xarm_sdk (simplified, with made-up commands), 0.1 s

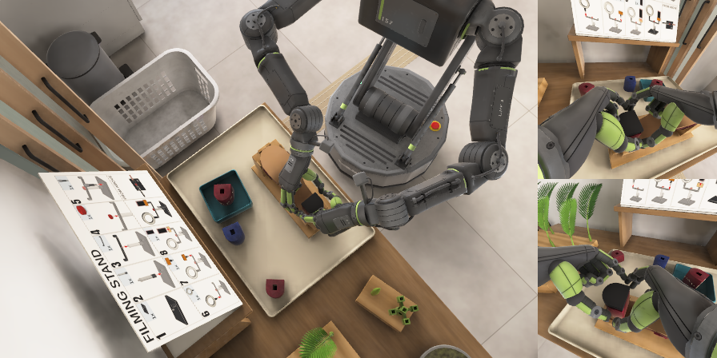R 625 61 103, 14 56 -82, 97 -24 0, 70, tips 15 4 124, 24 90 125, 6 88 125, -10 42 59, -22 41 54. L 630 83 124, -19 -68 -71, -96 27 -1, 46, tips 16 -5 125, 15 -88 126, 6 -44 67, -10 -41 58, -22 -41 53. Camera 872 275 1267, -19 -27 -94, -60 79 -11
right.set_servo_cartesian([624.8, 60.9, 103.2, -179.9, -35.3, 76.1])
right.set_gripper_position(618)
right.move_thumb(15.2, 4.2, 124.0)
right.move_index(23.7, 90.1, 125.0)
right.move_middle(6.2, 87.9, 125.1)
right.move_ring(-9.8, 41.5, 58.9)
right.move_little(-21.7, 40.6, 53.6)
left.set_servo_cartesian([629.6, 83.1, 124.4, -179.4, -44.6, -106.3])
left.set_gripper_position(409)
left.move_thumb(15.5, -4.7, 124.6)
left.move_index(14.5, -88.0, 125.6)
left.move_middle(6.1, -43.8, 67.2)
left.move_ring(-9.9, -41.1, 58.5)
left.move_little(-22.0, -40.7, 52.7)

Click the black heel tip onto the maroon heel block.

right.set_servo_cartesian([620.9, 46.2, 135.0, -180.0, -35.3, 76.2])
right.set_gripper_position(659)
right.move_thumb(15.2, 3.5, 124.4)
right.move_index(23.7, 96.0, 124.5)
right.move_middle(6.2, 89.9, 125.6)
right.move_ring(-9.9, 40.4, 63.7)
right.move_little(-21.7, 39.6, 56.6)
left.set_servo_cartesian([628.3, 82.7, 139.7, -177.1, -42.8, -107.8])
left.set_gripper_position(444)
left.move_thumb(14.5, -4.7, 124.6)
left.move_index(15.2, -95.2, 124.4)
left.move_middle(6.1, -43.8, 73.2)
left.move_ring(-9.9, -40.1, 61.5)
left.move_little(-21.1, -39.7, 55.7)
